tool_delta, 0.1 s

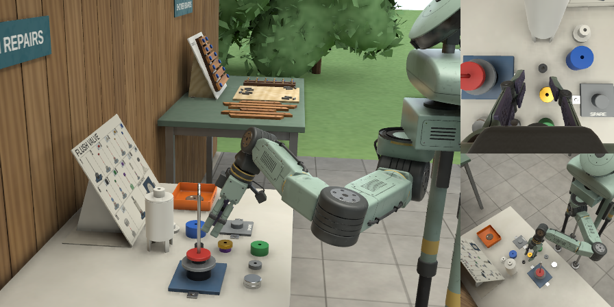R -31 605 1377, -44 89 5, 11 0 99, 46. Base. Camera 691, 1 29 96, 100 -2 0

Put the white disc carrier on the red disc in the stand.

R528541518500500500500 B500500500
